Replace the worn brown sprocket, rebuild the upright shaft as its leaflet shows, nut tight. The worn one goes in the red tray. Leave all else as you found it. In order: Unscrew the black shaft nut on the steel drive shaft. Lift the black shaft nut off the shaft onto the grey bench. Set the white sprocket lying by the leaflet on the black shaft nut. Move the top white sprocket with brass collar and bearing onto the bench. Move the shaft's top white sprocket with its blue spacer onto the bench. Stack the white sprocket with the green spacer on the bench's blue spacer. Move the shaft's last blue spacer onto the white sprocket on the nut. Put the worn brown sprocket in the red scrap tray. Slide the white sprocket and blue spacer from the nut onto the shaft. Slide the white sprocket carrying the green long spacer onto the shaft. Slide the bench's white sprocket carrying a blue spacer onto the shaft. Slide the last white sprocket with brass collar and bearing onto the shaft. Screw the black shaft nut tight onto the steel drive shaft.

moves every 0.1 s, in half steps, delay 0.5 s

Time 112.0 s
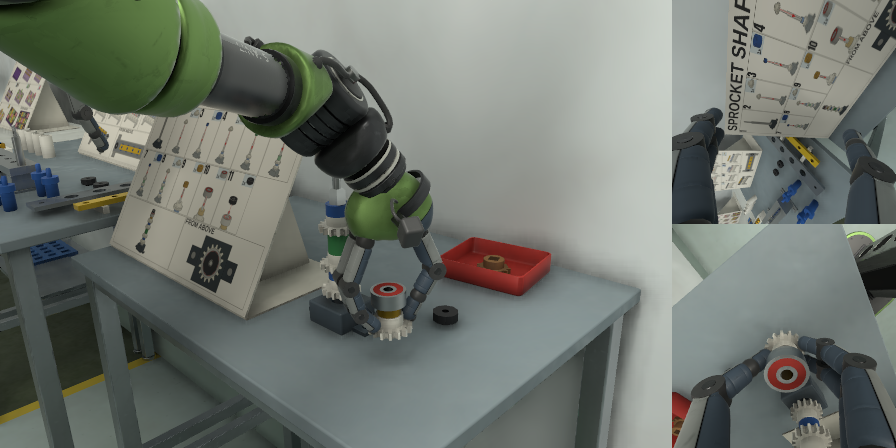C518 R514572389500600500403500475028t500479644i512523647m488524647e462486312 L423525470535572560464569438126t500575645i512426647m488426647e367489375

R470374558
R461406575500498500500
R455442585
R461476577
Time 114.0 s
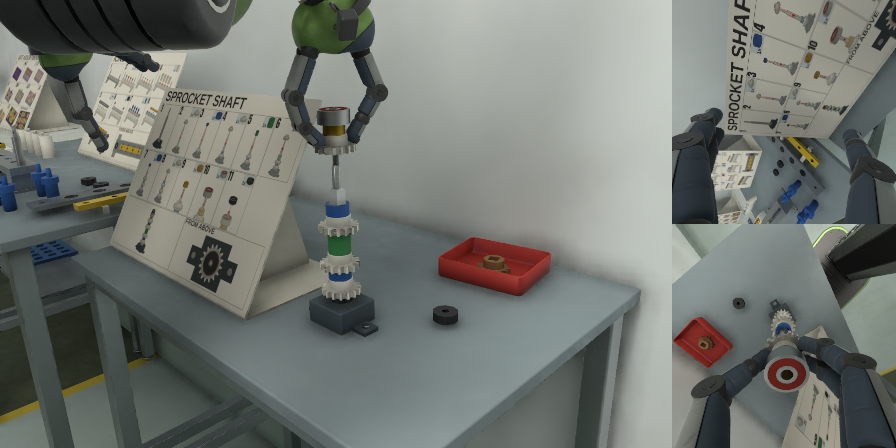C518 R502531414498600499403497474028t500479644i512523647m488524647e475492326 L423525471535572560464569438126t500575645i512426647m488426647e367489375

hold
hold
hold
Rt500527487m500477491
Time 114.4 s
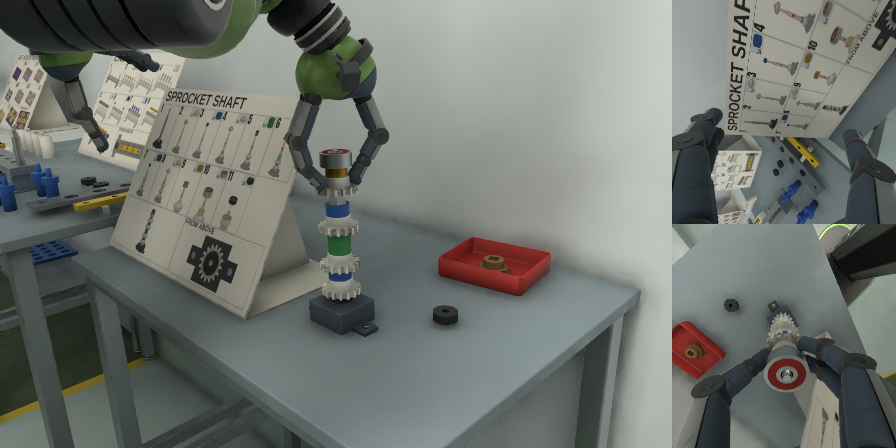C518 R502543414497600499403497474028t500479644i512523647m488524647e475491325 L423525471535572560464569438126t500575645i512426647m488426647e367489375

Rt500518492i500484494m500483494
Rt500502498i500497498m500497498
Rt500490501i500507500m500506500
Rt500488501i500509500m500508500
Rt500486502i500510500m500509500
Rt500492501i500505500m500505500
Rt500498500i500501500m500501500
R499492498t500503500i500498500m500497500
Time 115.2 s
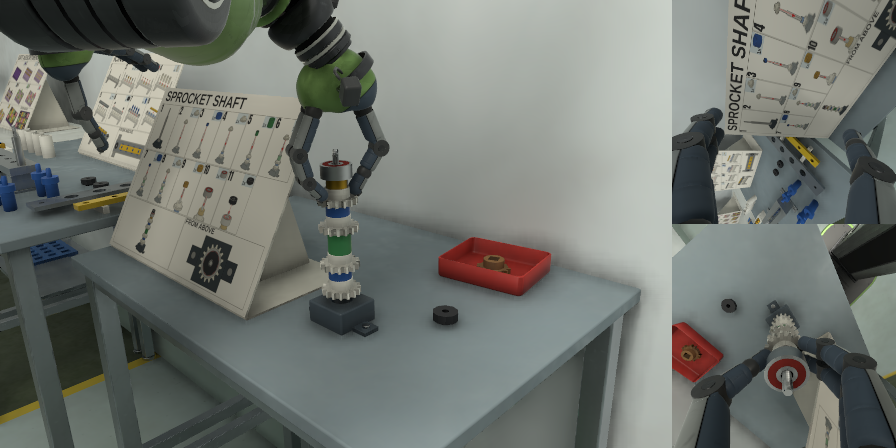C518 R502546414497600499403497474028t500479644i512523647m488524647e475491325 L423525471535572560464569438126t500575645i512426647m488426647e367489375

R499480498t500510498i500493499m500493499
R499458498t500503500i500498500m500498500
R500430500t500509498i500493499m500493499
R499416498500498500500t500497501i500502501m500502501
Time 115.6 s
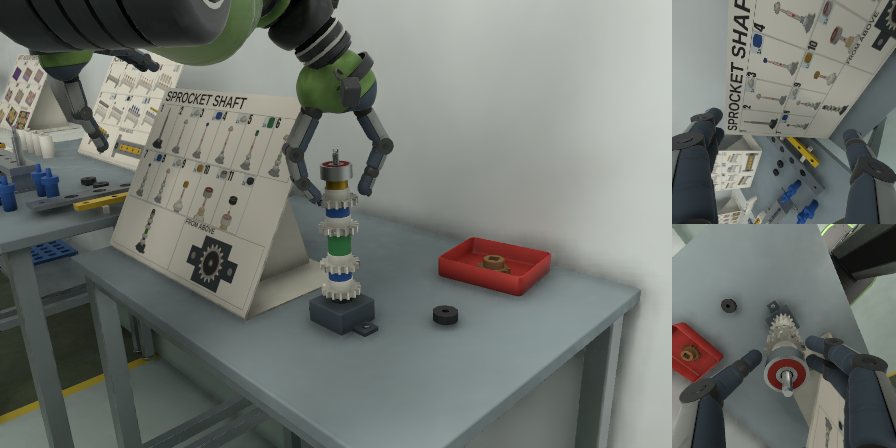C518 R502546414497600499403497474049t500466645i512532646m488532646e475491324 L423525471535572560464569438126t500575645i512426647m488426647e367489375

R501418491
R509446476500494500500
R519488454500488500500m500502500
R531534438500480500500
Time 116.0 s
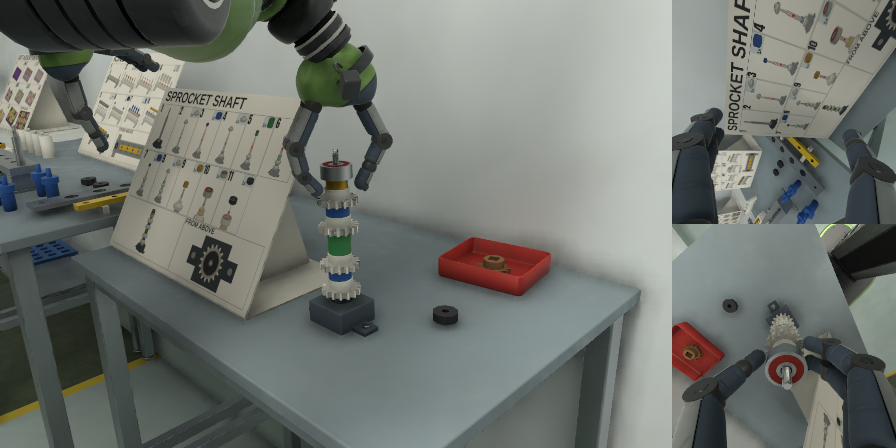C518 R502543414497600499403497474039t500472645i512528646m488528646e475491324 L423525471535572560464569438126t500575645i512426647m488426647e367489375

R542568428499474498500
R552592433501472497500
R561606447501472497500
R566614471503474497500
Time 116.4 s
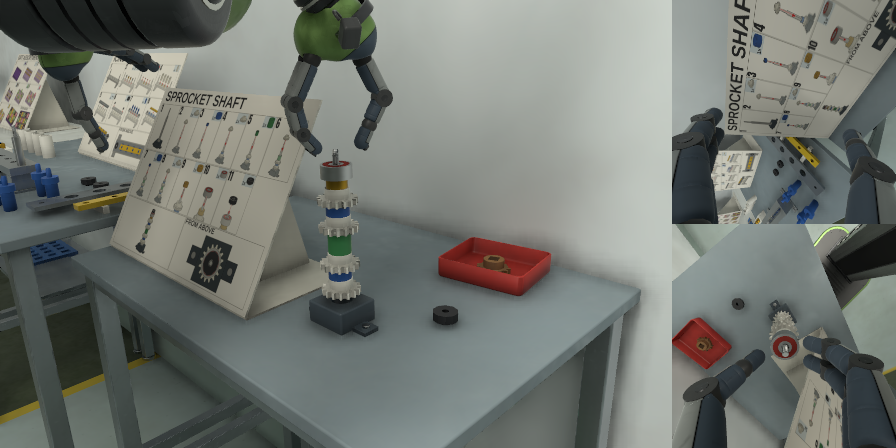C518 R502531413497600499404497473042t500470645i512529647m488529647e475491325 L423525471535572560464569438126t500575645i512426647m488426647e367489375

R570618497503476497500
R571618520503478497500
R572616536501480497500
R568612544501482497500
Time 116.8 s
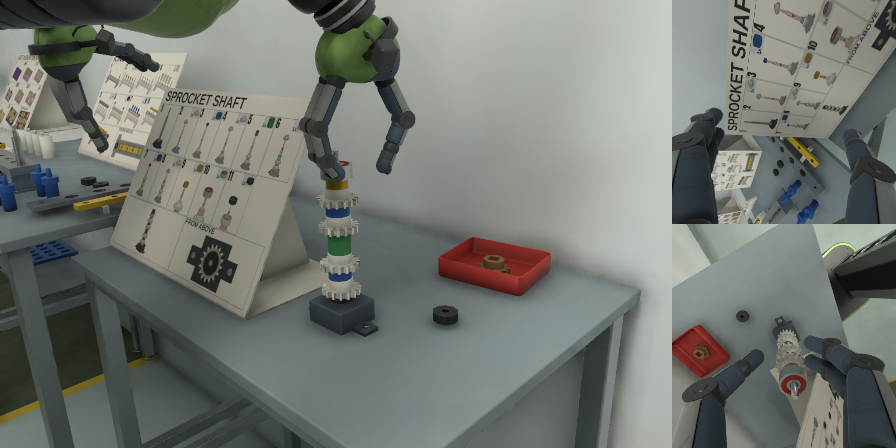C518 R509539403498600499408497461043t500469645i512530647m488530647e468488315 L423525470535572560464569438126t500575645i512426647m488426647e367489375

R565604547501482497500
R554586540503486497500
R541562529503490497500
R524538518501494497500
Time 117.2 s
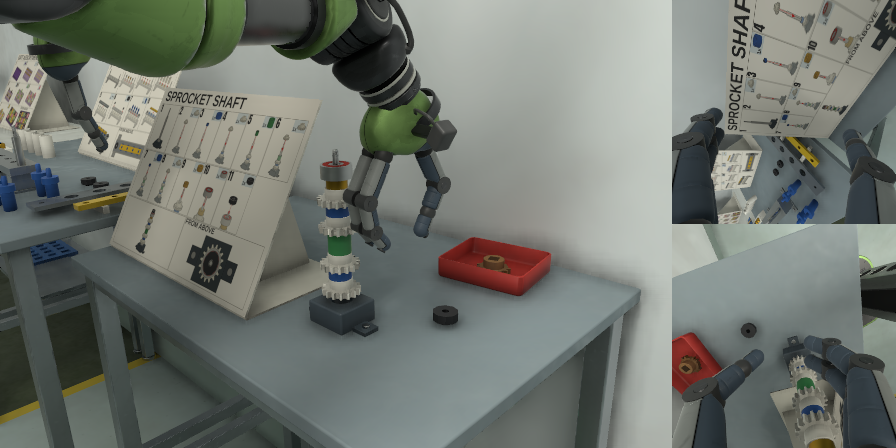C518 R520558401498600499414498448043t500469645i512530647m488530647e462489319 L423524470535572560464569438126t500575645i512426647m488426647e367489375

R513518508
hold
hold
hold
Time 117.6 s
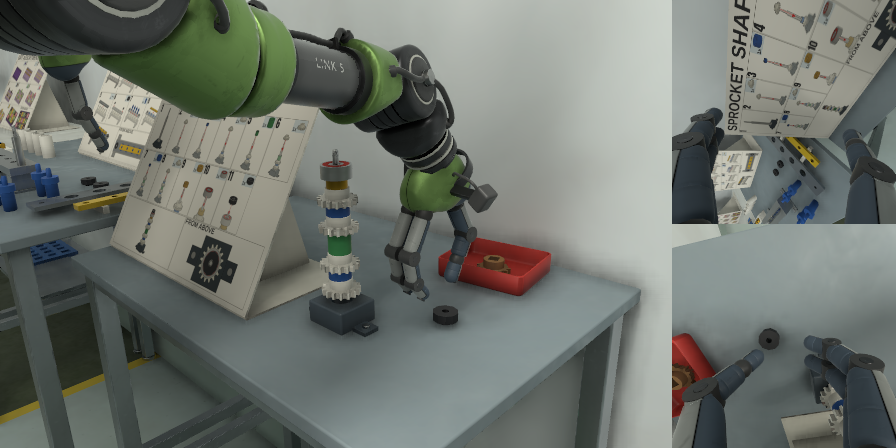C518 R530575408499600499420499440043t500469645i512530647m488530647e468492332 L424525471535572560464569438126t500575645i512426647m488426647e367489375

R499512498i500499500
R499522498t500504499i500496499m500497499
R499532498t500502500i500498500m500498500
R499532498t500505499i500496499m500496499
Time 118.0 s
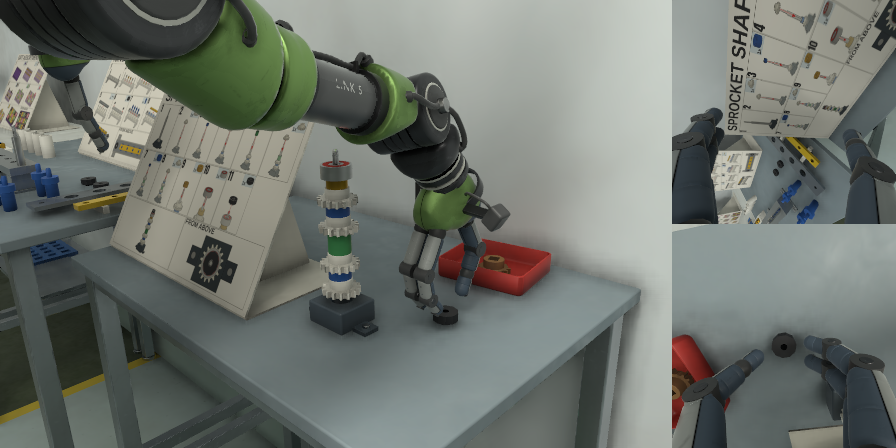C518 R533580410500600500422500438043t500469645i512530647m488530647e471493336 L423525471535572560464569438126t500575645i512426647m488426647e367489375

R499524498t500499500i500500501m500501500
Rt500500501m500500501
Rt500499501m500501501
hold
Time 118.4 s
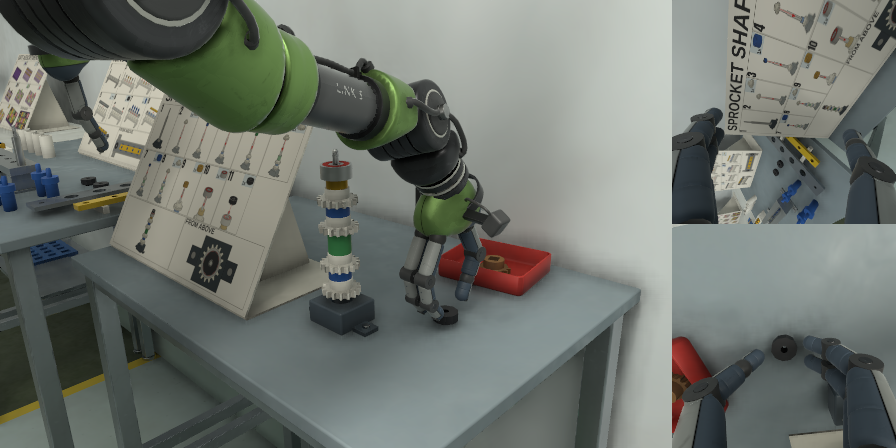C518 R534582410500600500422500438041t500471645i512528646m488529646e471493336 L423525471535572560464569438126t500575645i512426647m488426647e367489375

Ri500500499
hold
Rt500506500i500494500m500494500
hold
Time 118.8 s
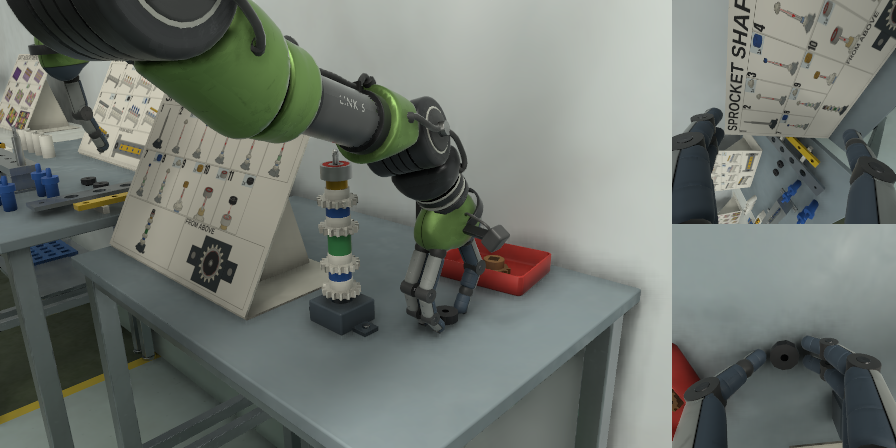C518 R534586410500600500422500438039t500471646i512528647m488528647e472493338 L423525471535572560464569438126t500575645i512426647m488426647e367489375

R502498499t500506500
Rt500506500i500494500m500494500
Rt500501500i500499500m500499500
Rt500511496i500491497m500491497
Rt500518492i500486495m500486495
Rt500519492i500486495m500485495
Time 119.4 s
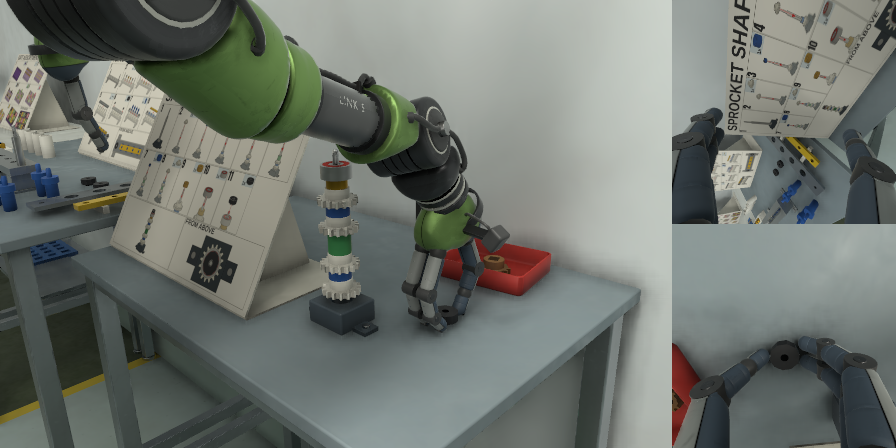C518 R534586410500600500422500438030t500476646i512523647m488524647e472493338 L423525471535572560464569438126t500575645i512426647m488426647e367489375

R497492499t500517493
R497480499t500516494i500487495m500485495
R495454497502498499500i500486495m500484495
R489422499502496499500
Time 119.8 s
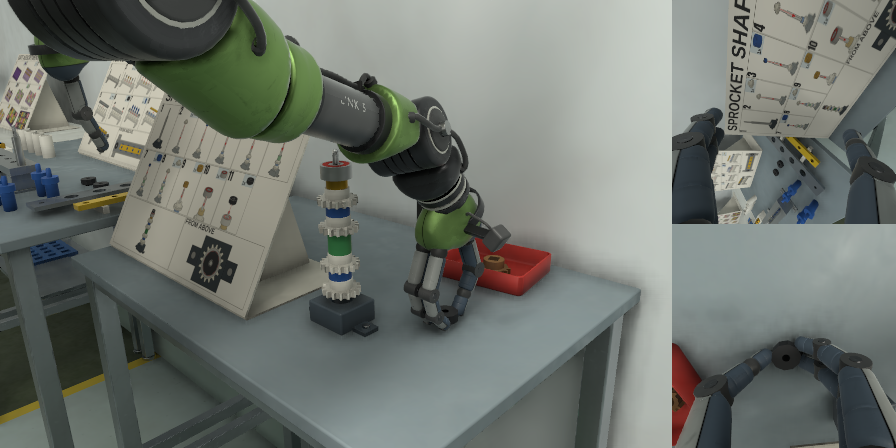C518 R534586410500600500422500438023t500480645i512519646m488521647e472493338 L423525471535572560464569438126t500575645i512426647m488426647e367489375

R479394500500492500500
R470372503500490500500
R463360503500488500500
R459354504501486502500
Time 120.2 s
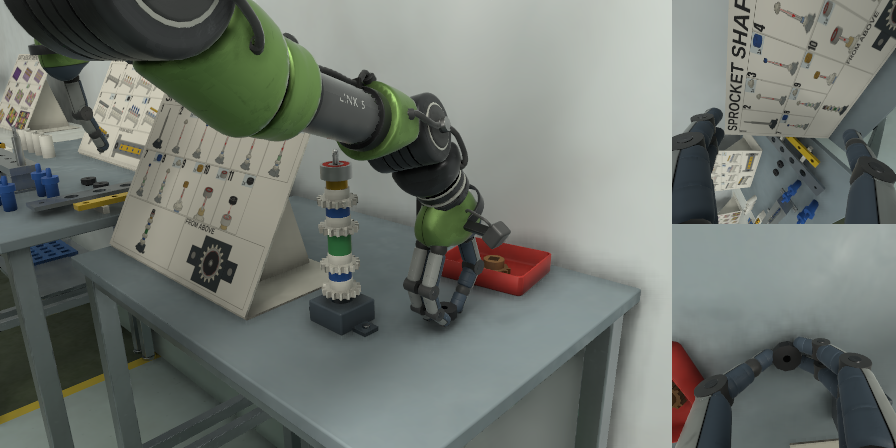C518 R534584410500600500422500438021t500481644i512519646m488521646e472493337 L424525471535572560464569438126t500575645i512426647m488426647e367489375

R457354503499486503500
R457354503499484503500
R449360505498482501500
R435368508500476500500
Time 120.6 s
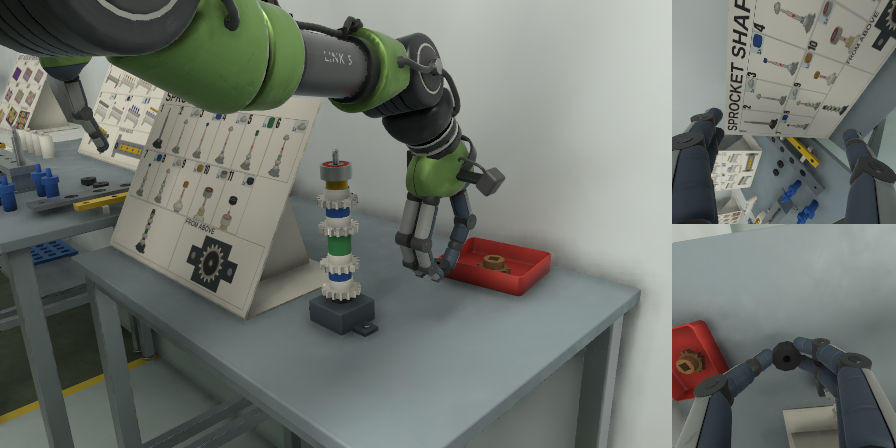C518 R531567410501600500424501435021t500481644i512519646m488521647e468492332 L423525471535572560464569438126t500575645i512426647m488426647e367489375

R415392510500470500500
R397428511501464502500
R399466511499464503500
R419494509499472503500
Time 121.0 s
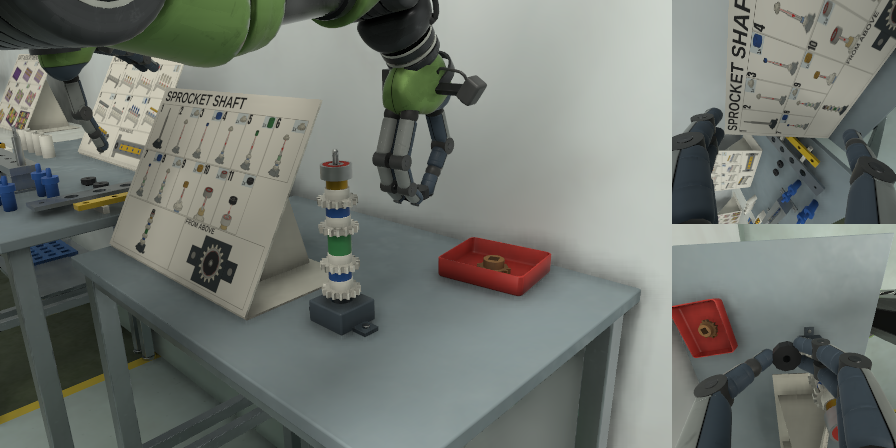C518 R524544411500600500430501429021t500481644i512519646m488521647e466491326 L423525471535572560464569438126t500575645i512426647m488426647e367489375

R447504506501480502500
R472506505
hold
hold
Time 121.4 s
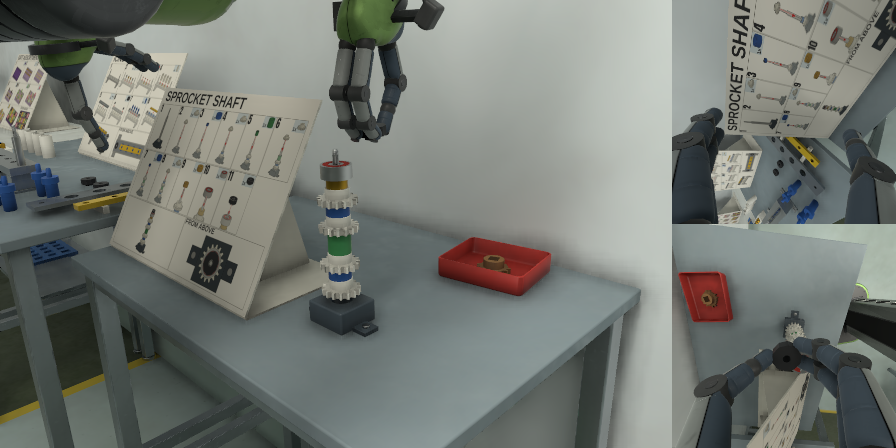C518 R511528413501600501443501418021t500481644i512519646m488521647e467490321 L423525471535572560464569438126t500575645i512426647m488426647e367489375

R497500499
hold
hold
hold
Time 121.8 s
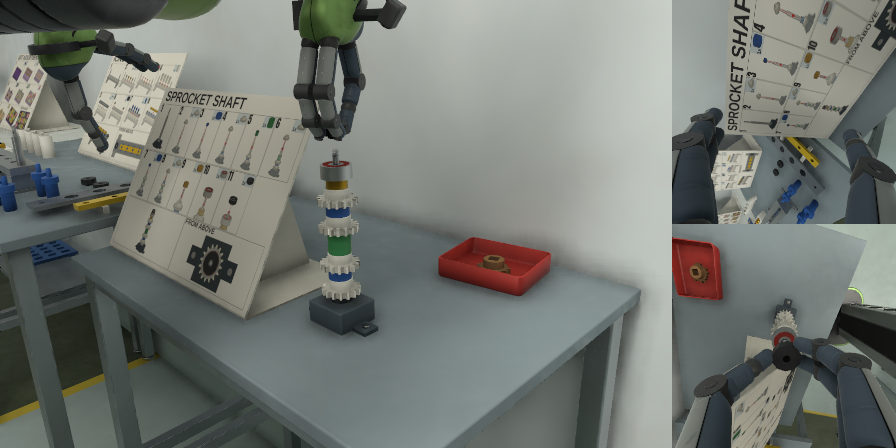C518 R502528414500600501452501412021t500481644i512519646m488521647e470489317 L423525470535572560464569438126t500575645i512426647m488426647e367489375

R500506500497500503500
R503512501495500506500
R503522503494500506500
R501530504t500515495i500487496m500484494
R501528502497500503500
R500524500
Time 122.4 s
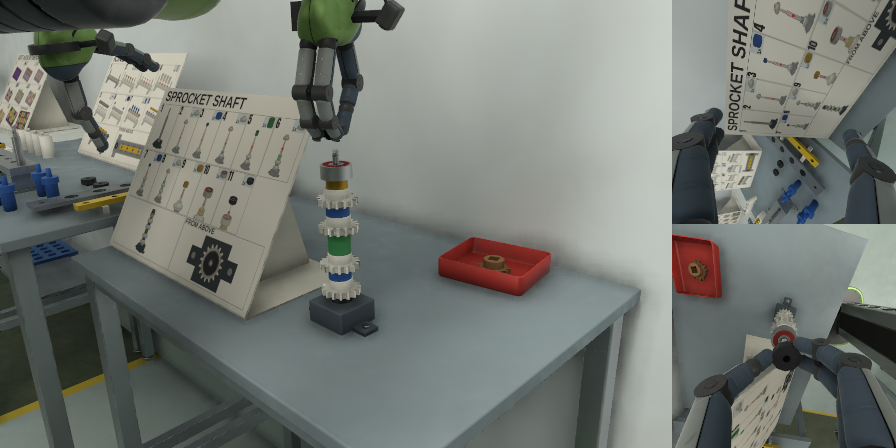C518 R502528414500600501452500412021t500481644i512519646m488521647e470489317 L423525470535572560464569438126t500575645i512426647m488426647e367489375

hold
hold
Rt500515495i500488496m500485495
Ri500489496
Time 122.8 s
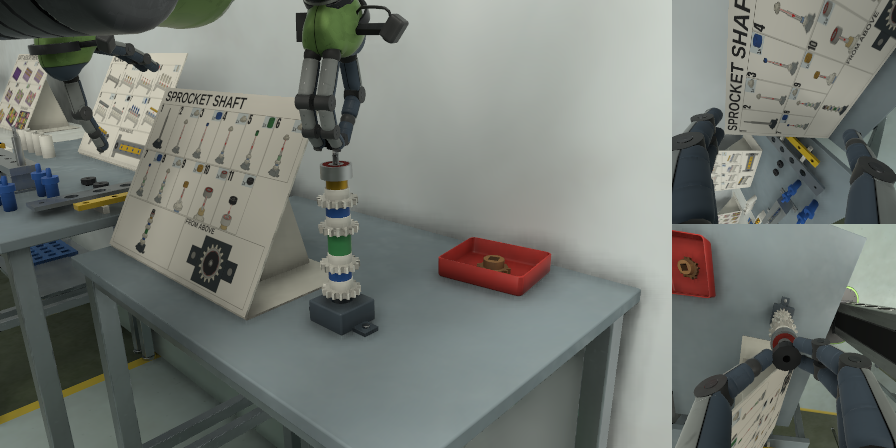C518 R502532415497600498452496412021t500481644i512518646m488520646e470490319 L423525471535572560464569438126t500575645i512426647m488426647e367489375

Rm500486495
Rt500514495
R497500499501508497500
R497498497504522492500
R494498495506544492500
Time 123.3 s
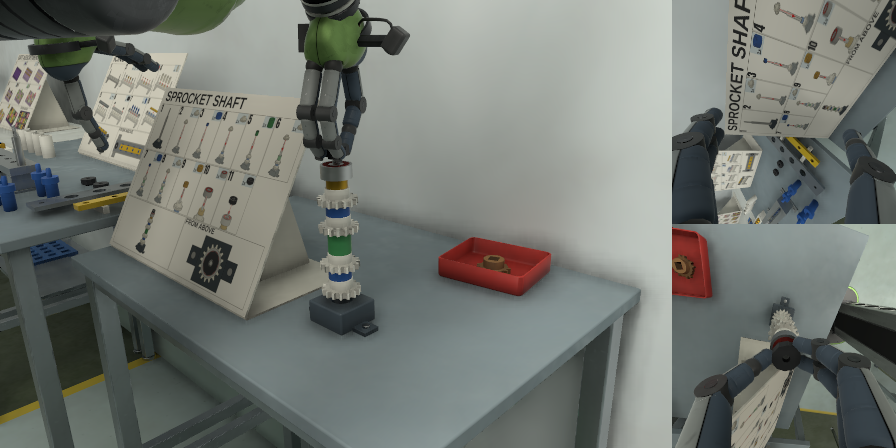C518 R502534414496600497452496412021t500481645i512518646m488520646e470490319 L423525470535572560464569438126t500575645i512426647m488426647e367489375

R496498495505566494500
R497498497503582497500
R497498497501592497500
R497498499499596498500
R497498499499598498500
R497498499500598500500
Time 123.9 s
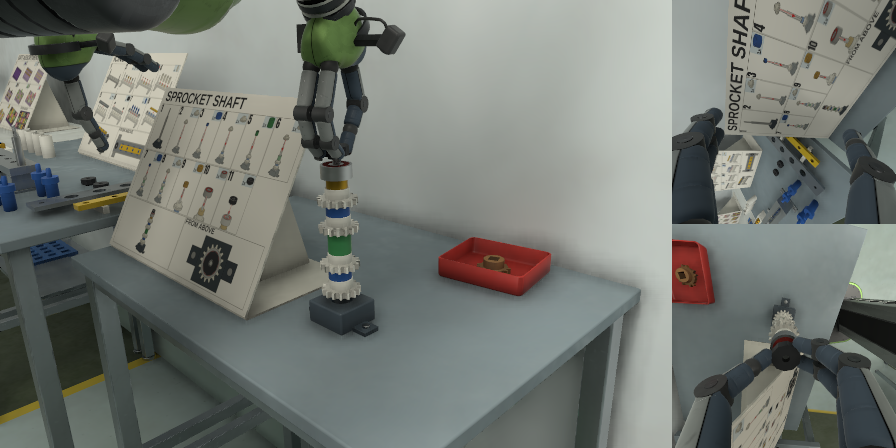C518 R502534414499600499444498417021t500480645i512518646m488520646e471489318 L424525471535572560464569438126t500575645i512426647m488426647e367489375

R497498499500598500500
R499498498500590500500
R499498498499576498500
R499498498499554498500
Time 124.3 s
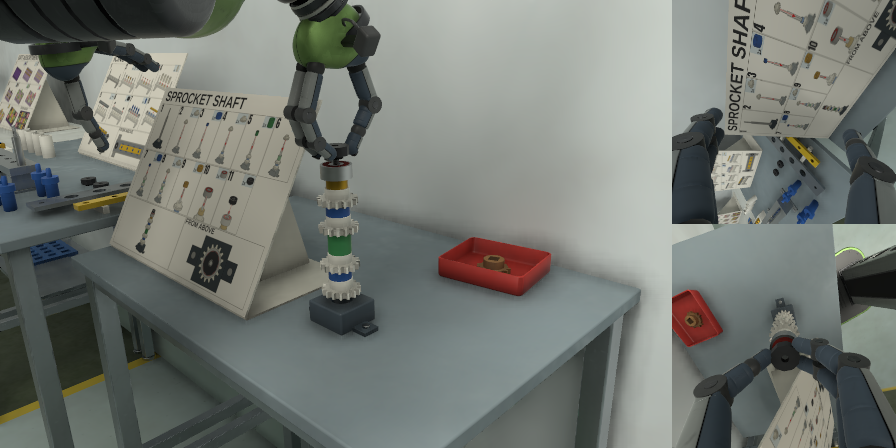C518 R502534414500600500412500452021t500480645i512517646m488519646e474490321 L424525471535572560464569438126t500575645i512426647m488426647e367489375

hold
R500498500498514501500
hold
hold
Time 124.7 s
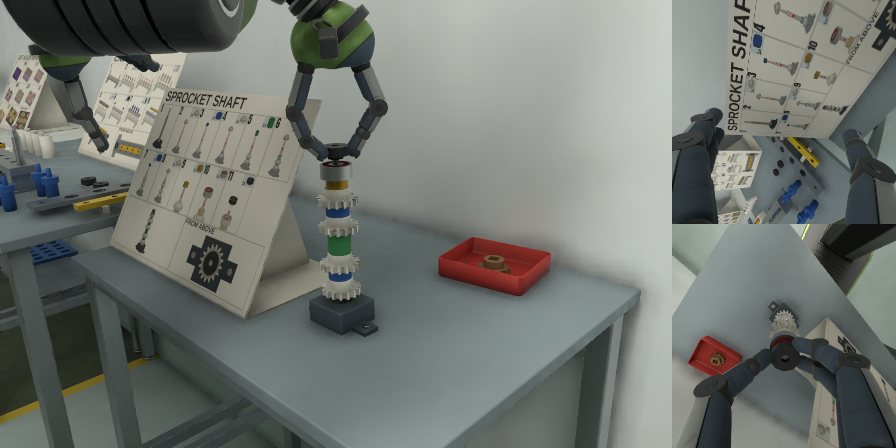C518 R502534414500600501400499503021t500480645i512517646m488519646e476492329 L424525471535572560464569438126t500575645i512426647m488426647e367489375

hold
R497498499t500512496i500493498m500490497
R496496499t500504499i500498499m500497499
R494496500t500499500i500501500m500501500
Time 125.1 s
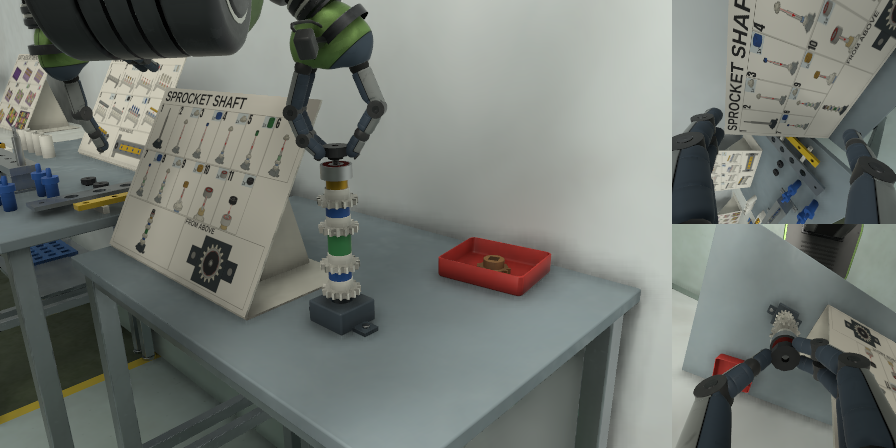C518 R502534414500600500404500526021t500480645i512517646m488520646e477493334 L423525471535572560464569438126t500575645i512426647m488426647e367489375

R490496501t500498500i500502500m500502500
R484496503t500497500i500503500m500504500
R477498501t500497499i500505500m500505500
R468498485500494500500t500494499i500510500m500508500
R458500471500488500500t500495499
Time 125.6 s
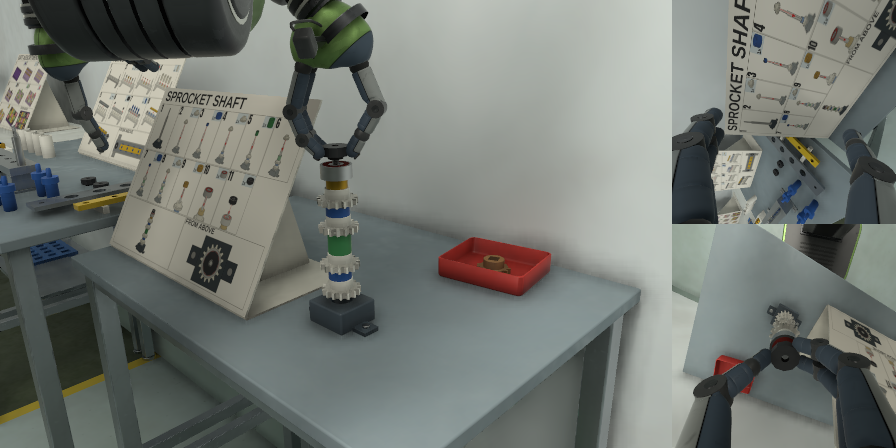C518 R502534414500600500404500527023t500479645i512518646m488520646e477493334 L423525471535572560464569438126t500575645i512426647m488426647e367489375

R445500473500482500500
R438500488500480500500i500504500
R444500515501480502500t500505499m500501500
R460500540501480502500t500507499
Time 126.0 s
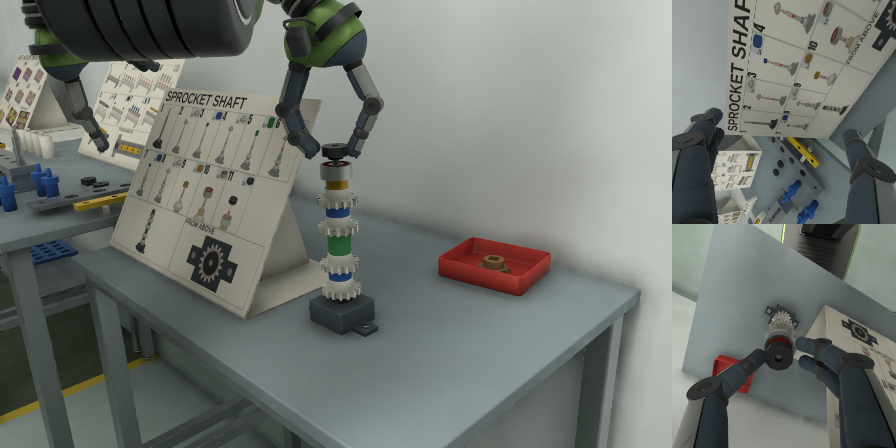C518 R500533414500600500404500527035t500470646i512521646m488524646e477493335 L424525471535572560464569438126t500575645i512426647m488426647e367489375

R492500555501478502500t500508499
R522500558502476499500t500504500
R546502534500478500500
R558502505500478500500t500497502i500500501
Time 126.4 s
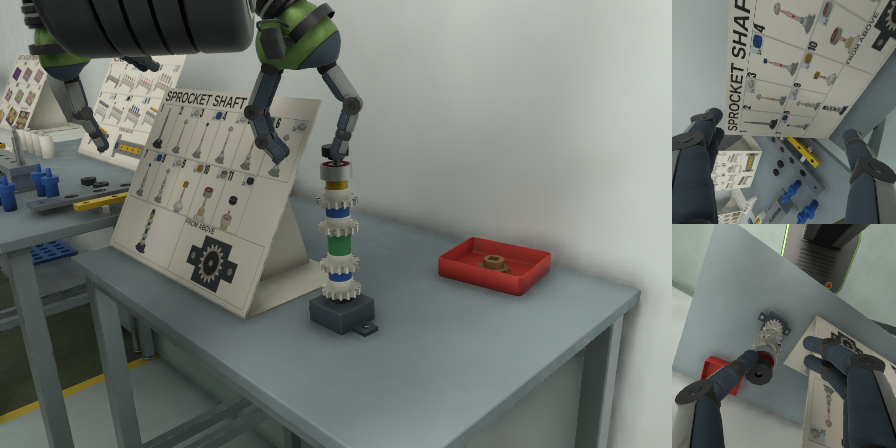C518 R492534411501600499402501518049t500462646i512529646m488529646e478492330 L424524470535572560464569438126t500575645i512426647m488426647e367489375

R551502469500480500500t500494502
R538502440500480500500t500491502
R512502425500480500500t500490502
R486504416498480501500t500494501
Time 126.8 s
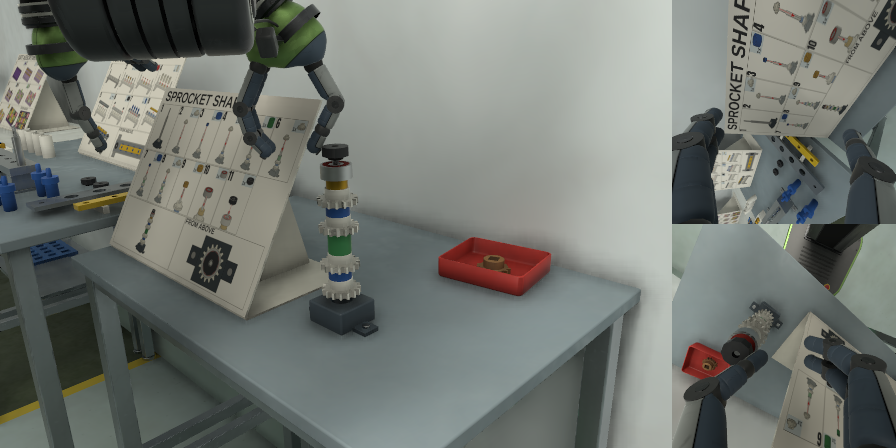C518 R490533418500600500400500507038t500475644i512530646m488529646e479493334 L423525470535572560464570438126t500575645i512426647m488426647e367489375

R457502444500480500500t500502500
R442502476500480500500t500505500
R444502515500480500500t500506499
R461500542500480500500t500506499
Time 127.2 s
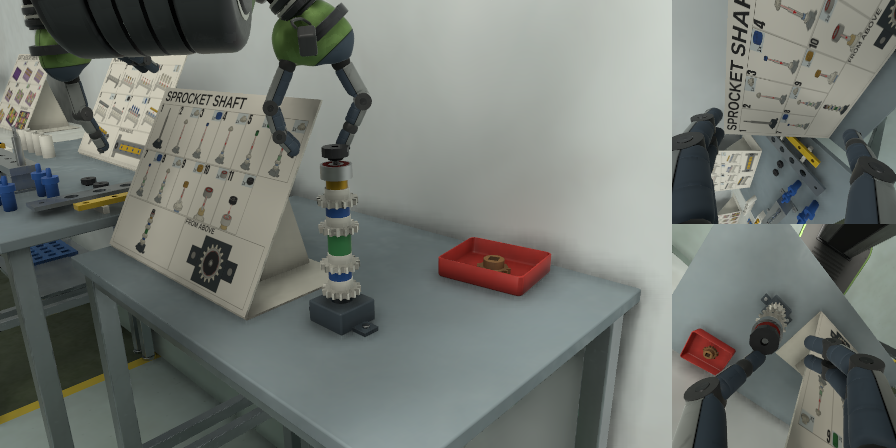C518 R497533417500600500400500495046t500466646i512530647m488529646e478493331 L423525472535572560464569438126t500575645i512426647m488426647e367489375

R493500557500480500500t500506499
R524500555500480500500
R548502533501480502500t500498500
R558502505501480502500t500495501
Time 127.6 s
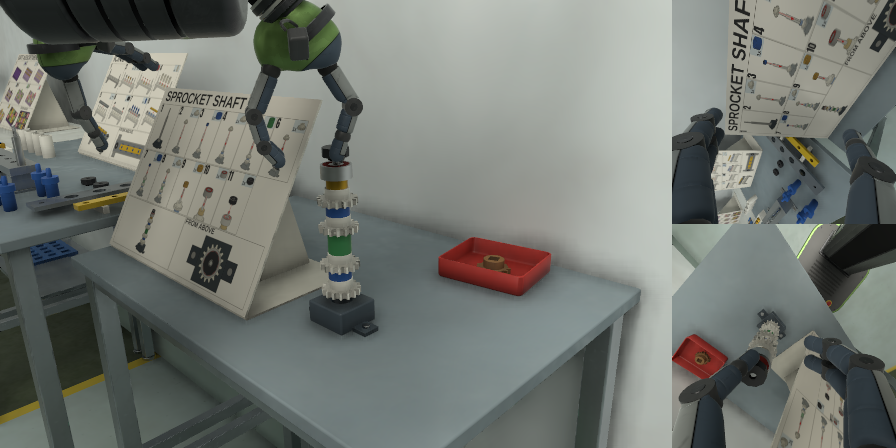C518 R492534407500600500401500484049t500464646i512530647m488529646e479490320 L424524470535572560464570438126t500575645i512426647m488426647e367489375

R556502470500478500500t500493501
R545502442500480500500t500491502
R522504424497480499500t500492501
R495502422500482500500
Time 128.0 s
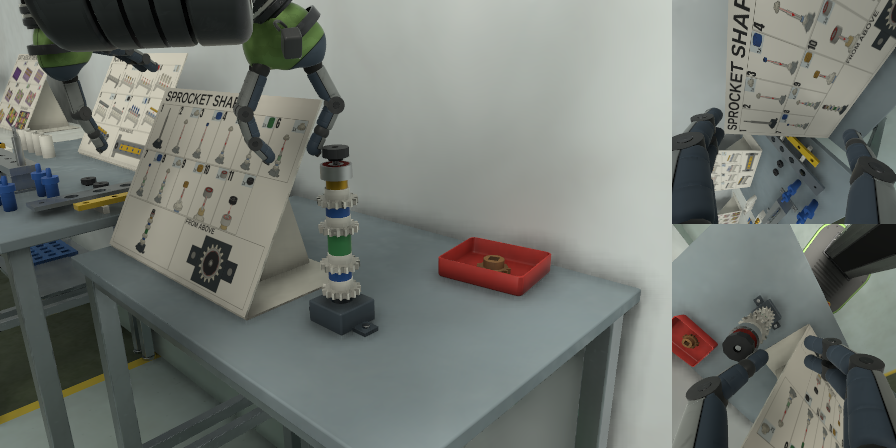C518 R490534415501600500404501473038t500475645i512530647m488529646e480491325 L423525471535572560464569438126t500575645i512426647m488426647e367489375

R464500446500482500500t500504500
R444500476500480500500t500506499
R445500511500480500500t500508499
R458500540500480500500t500508499
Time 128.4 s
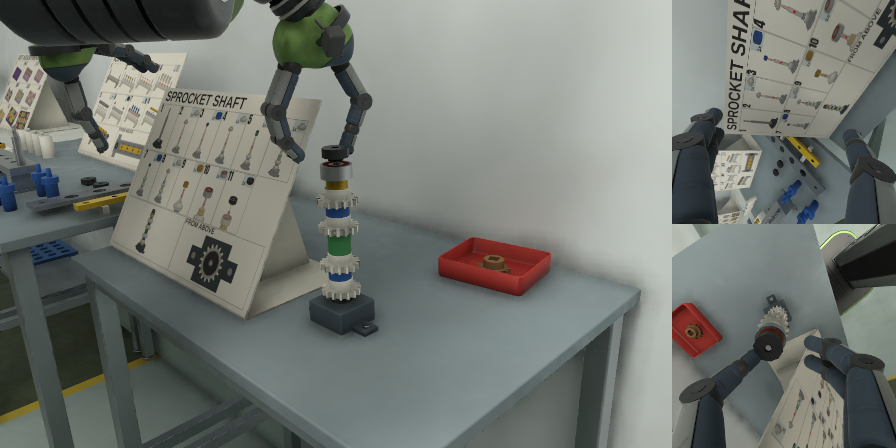C518 R498534413500600500408500461049t500464646i512530647m488529646e477491322 L423525472535572560464569438126t500575645i512426647m488426647e367489375

R487502559500478500500t500504500
R518502557500478500500
R544502534500478500500
R559500507500480500500t500496501
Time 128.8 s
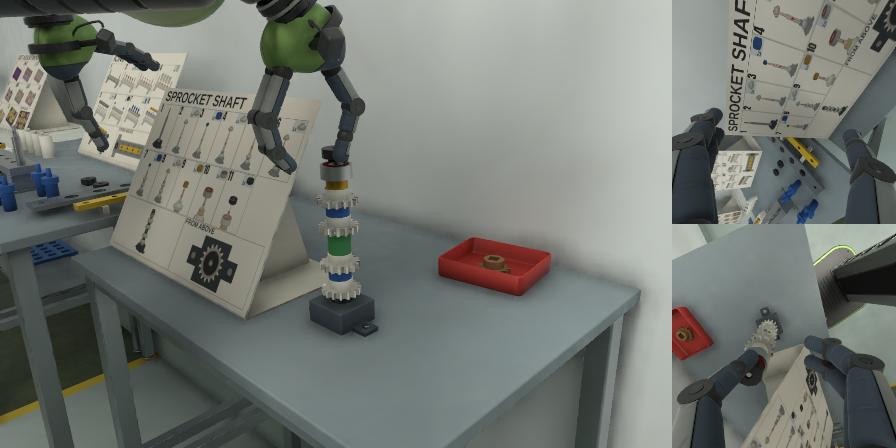C518 R493534404500600500412500452048t500464646i512530647m488529646e477487311 L424524470535572560464570438126t500575645i512426647m488426647e367489375

R561502473500480500500t500493501
R555502447499482498500t500492501
R531504425497482499500t500495500
R500502427500482500500t500502500
